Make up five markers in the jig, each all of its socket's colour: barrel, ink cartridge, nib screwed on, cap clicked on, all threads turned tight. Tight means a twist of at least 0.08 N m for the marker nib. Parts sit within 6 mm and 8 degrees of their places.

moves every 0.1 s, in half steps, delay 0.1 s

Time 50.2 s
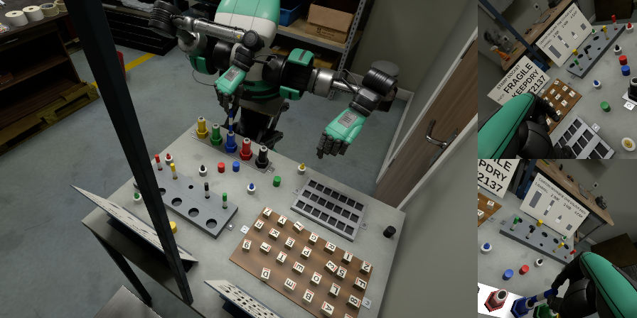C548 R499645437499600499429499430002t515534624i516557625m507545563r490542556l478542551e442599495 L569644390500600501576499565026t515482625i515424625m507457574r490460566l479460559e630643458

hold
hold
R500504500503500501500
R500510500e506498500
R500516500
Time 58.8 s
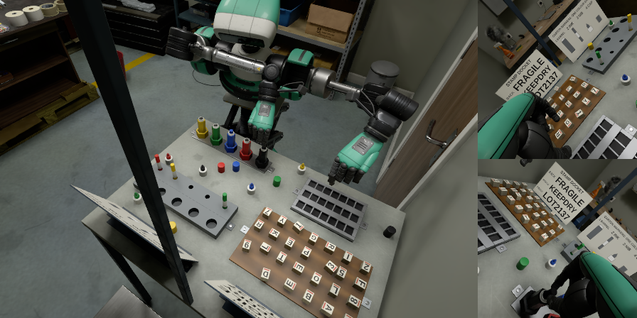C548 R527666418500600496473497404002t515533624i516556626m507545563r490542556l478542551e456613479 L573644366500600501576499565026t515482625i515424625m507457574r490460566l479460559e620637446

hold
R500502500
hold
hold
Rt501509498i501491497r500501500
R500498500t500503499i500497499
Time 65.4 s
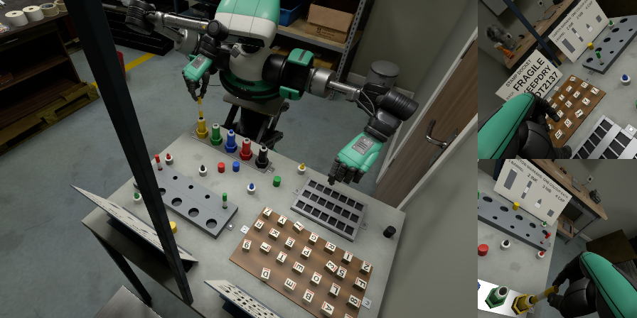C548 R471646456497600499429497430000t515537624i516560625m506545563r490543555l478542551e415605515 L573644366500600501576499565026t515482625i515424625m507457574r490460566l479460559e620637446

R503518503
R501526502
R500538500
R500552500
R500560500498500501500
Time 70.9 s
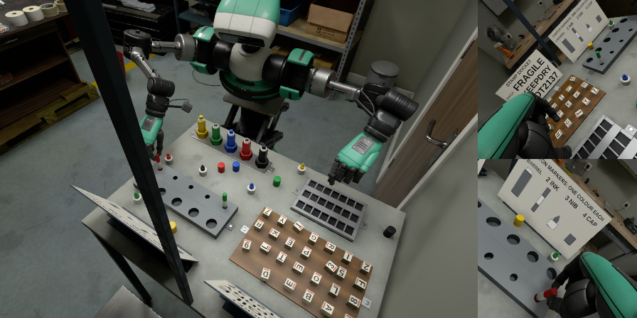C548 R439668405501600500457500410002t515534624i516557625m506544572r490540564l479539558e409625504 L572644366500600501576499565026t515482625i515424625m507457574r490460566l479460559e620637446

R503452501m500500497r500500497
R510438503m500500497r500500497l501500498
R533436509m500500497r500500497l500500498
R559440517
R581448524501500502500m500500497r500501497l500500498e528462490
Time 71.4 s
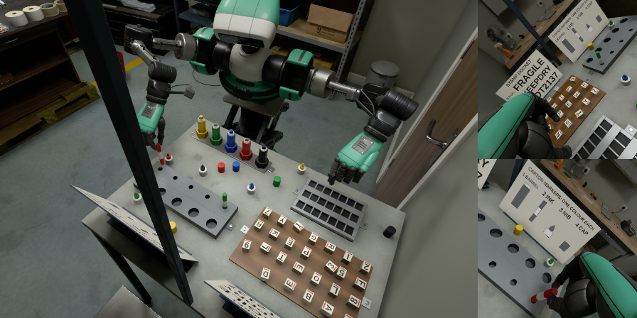C548 R447653408501600500457500410002t515534624i516557625m506544568r490540560l479540554e413620503 L572644366500600501576499565026t515482625i515424625m507457574r490460566l479460559e620637446

R593458528e534458488
R598466531m500500497r500501497l500501498
R600472530
R602478529m500500497r500501498l500501498
R602480529
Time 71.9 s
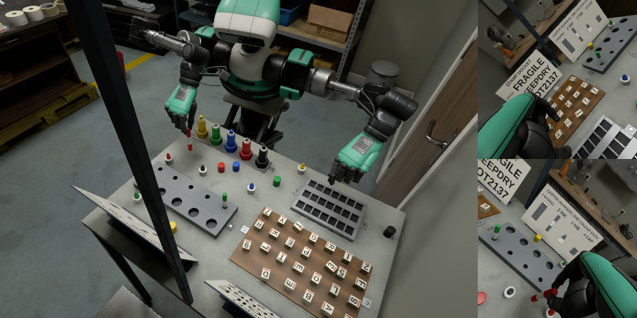C548 R474645416499600500457500410002t515534624i516557625m507544564r490542556l478541551e422611498 L572644366500600501576499565026t515482625i515424625m507457574r490460566l479460559e620637446

R603482531e552470479
R603486531e556470480
R604490530e560474478
R604494530
R598500531
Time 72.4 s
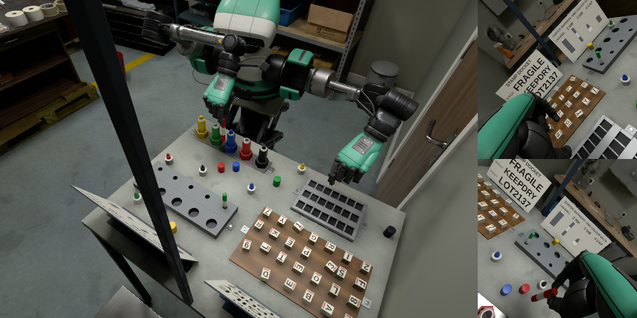C548 R498643423499600500457500410002t515534624i516557625m507544563r490542556l478541551e438604492 L573644366500600501576499565026t515482625i515424625m507457574r490460566l479460559e620637446

R589504528
R564510519
R541516513
R519512506
Rt502511497m500501500r499501500l500501500
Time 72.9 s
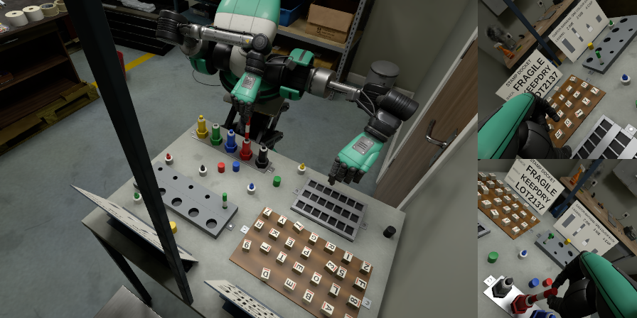C548 R513645428499600500457500410002t515534624i516557625m507544563r490542556l478541551e448603488 L573644366500600501576499565026t515482625i515424625m507457574r490460566l479460559e620637446

hold
R498498501
hold
hold
R497504499502500499500
R496510499504500499500
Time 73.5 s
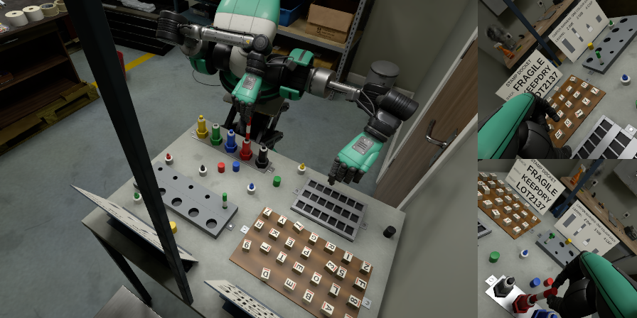C548 R513645428499600501457500410002t515534624i516557625m507545563r490543556l478542551e447603488 L573644366500600501576499565026t515482625i515424625m507457574r490460566l479460559e620637446

R497514499
R500518500e500500500
R501528502
R501540502
R500554500
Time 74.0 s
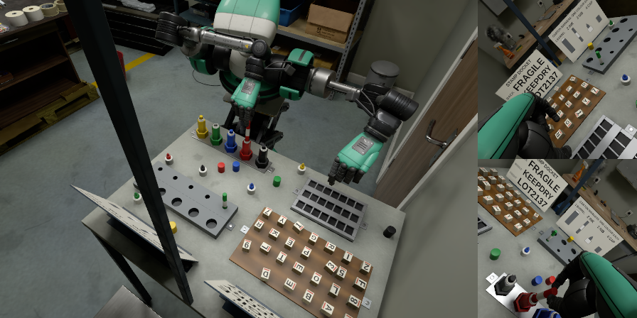C548 R513651428500600502457502410002t515534624i516557625m507545563r490543556l478542551e447605487 L573644366500600501576499565026t515482625i515424625m507457574r490460566l479460559e620637446

R500560500
R500558500
R500552500e501512491
R501536502
R501520502
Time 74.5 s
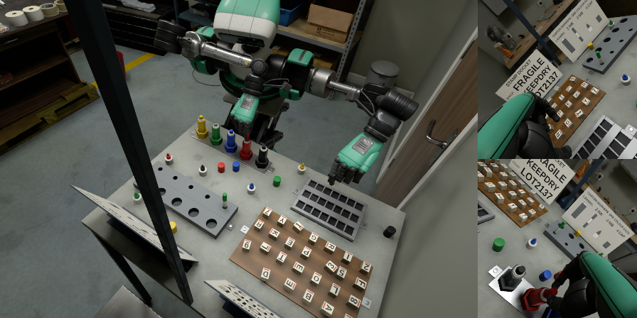C548 R513666427500600502456502410002t515534624i516557625m507545563r490543556l478542551e446609484 L573644366500600501576499565026t515482625i515424625m507457574r490460566l479460559e620637446

hold
hold
hold
Rt501506498i501495498 L487494500500498500500t500495500i499505500
R500498500t500501500i500499500 L471486502500494500500
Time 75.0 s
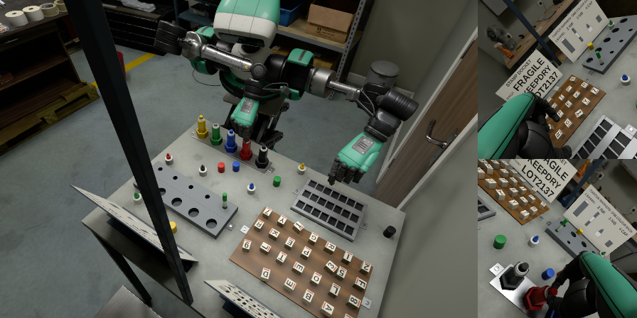C548 R513667427500600502457502410002t516534624i516557625m507545563r490543556l478542551e446609484 L572644366500600501576499565025t515481625i515425625m507457574r490460566l479460559e620637446

R498494501t500499500i500501500 L443488501500492500500t500495500i500505500
R498488501t500498500i500501500 L420496501500492500500t500497499
R496472499t500498500i500502500 L403506503500492500500t501492499i501507499m500500498r500500498l500500499
R490458502t500497500i499503500 L398512505500490500500t500499500i500502500m500500501r500501500l500501500
R465446504t500493500i499509500m500498503r500499502l501498502 L395518504500492500500t500495499i500506499m500500499r500500499e469488479
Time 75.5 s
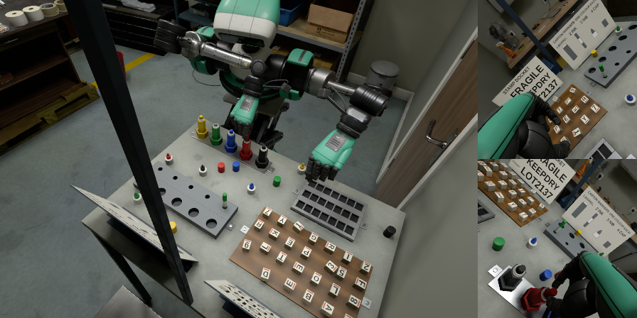C548 R512662428500600502457502410007t515531624i516560625m507545563r490543556l478542551e445608485 L551644367500600501571499571013t516473624i516433625m507457573r490460565l479461559e614635440

R437440508t500494500m500499503r500498506l500499503 L397520503498492501500t499503500i499498500m500500501r500500501l500500501e467484478
R412444510i500506500m500499507r500500505l501498506 L397520503498492501500
R400454512i500503500m500501505r500500503l500500504 L395524504500492500500t500503501
R393464511m500500503r500500502l500500502e422504556 L397528503500492500500
R393468511m500500502r500500502l500500502e428506560 L400530504500492500500
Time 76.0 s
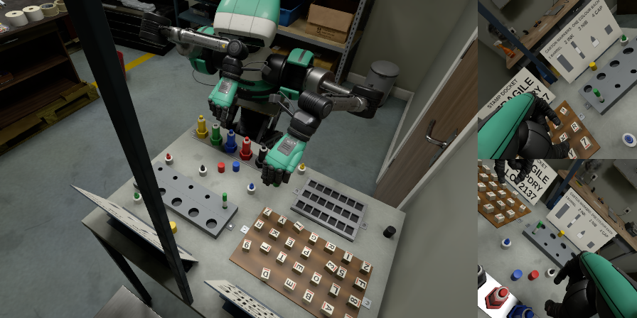C548 R490649430500600502457502410017t515525624i515569625m507544570r490541562l478540557e428607497 L523650367500600501565499576016t515475624i515432625m507457574r490460566l479461560e602631433

R394472513499500503500m500500502r500500502e432512560 L403534503498492501500
R394476513m500500502r500500502e436518559 L405538502498492501500e443492478
R391478511500500500500m500500502l501500501e441522560 L414544503499492503500e446496481
R390480512m499500502r500500501e445526560 L425548504501492502500e452502483
R390486514r500499501e450530561 L450546503500492500500
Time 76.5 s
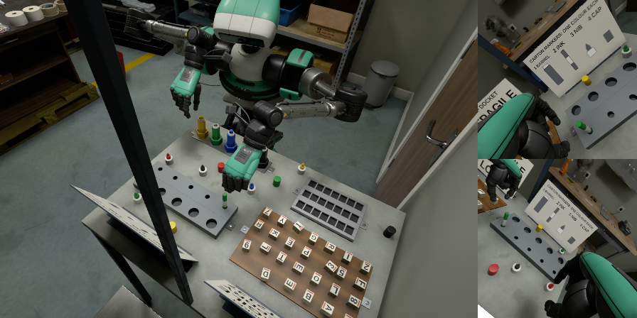C548 R461643433501600501457501410017t515525624i515569625m506544573r490541565l479540559e411612513 L500661368500600501559499581016t515475625i515431625m507457574r490460566l479461560e587630427

R391488511m500500502l500499501e457530558 L475534501
R391488511r500499501e463530556 L494520500
R393490511499500503500m500500501e466532555 L500506500
R396496512e471532551
R402504512e478530544
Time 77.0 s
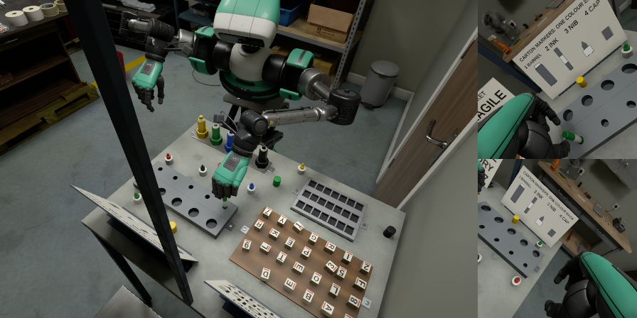C548 R433640436500600500457501409017t515524624i515569625m506543574r490540566l478539560e401620528 L496666368500600501558499582016t515475625i515431625m507457574r490460566l479461560e585631426

R427510509500500500500e484524533
R455514505
R482508502
R496502499
hold
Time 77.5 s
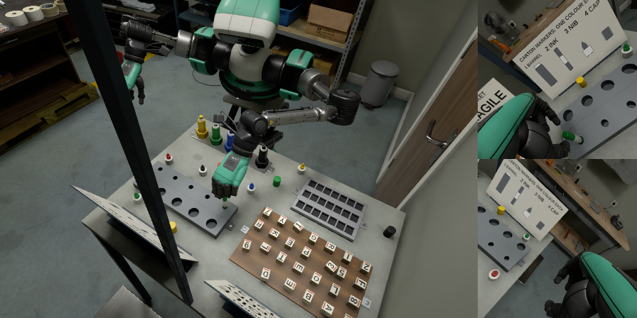C548 R421643437501600500458501409017t515524624i515569625m506543574r490540566l478539560e399624533 L496666368500600501558499582016t515475625i515431625m507457574r490460566l479461560e585632426

L500500500500498500500
hold
R501500502
L501500502t500496500i500502500
L501504502t500494500i500504500
L501512502t500494500
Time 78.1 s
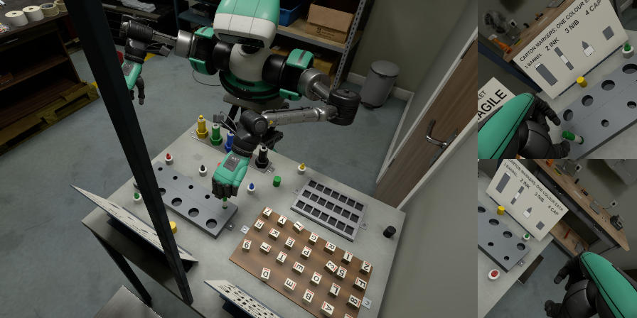C548 R422643437500600500458500409017t515524624i515569625m506543574r490540566l478539560e399624533 L496666368500600501557499582014t515473625i515432625m507457574r490460566l479461560e585632426

L500518500t500495500i500504500
L500518500t500495500i501504500
L500514500t500495500i501504500
L501510502t500495500i501504500
Lt500495500i500504501
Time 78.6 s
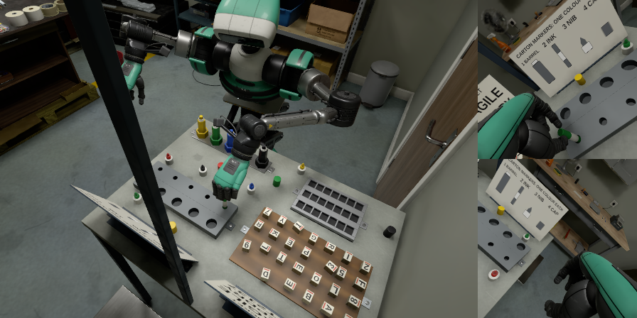C548 R422643437500600500458501409017t515524624i515569625m506543574r490540566l478539560e399624533 L496670368500600501557499582003t515465625i516438625m507457574r490460566l479461560e586633426

L500502500t500498499i500501500
Lt500495498i500505498m500500499r500500499l500500499
L500498500500502500500t501491496i501510496m500500497r500500497l501500497
L500488500t501489496i501511496
L501472502t501489496m500500497r500500497l501499497
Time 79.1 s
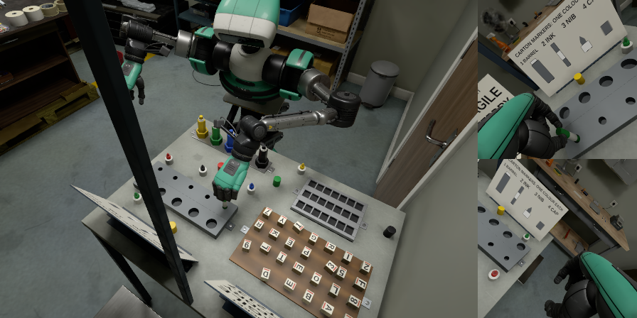C548 R422643437500600500458501409017t515524624i515569625m506543574r490540566l478539560e399624533 L496670368500600501558499582000t515463624i516440625m507457571r490460564l479461557e586633426

L499454504t501489497i502510497m500500497r500500497
L499440509m500500497r500500497l500500498
L494436532m500500497r500500497l500500498e500472506
L492438560e507464512
L490448584i501511496m500500497r500499497l500499498
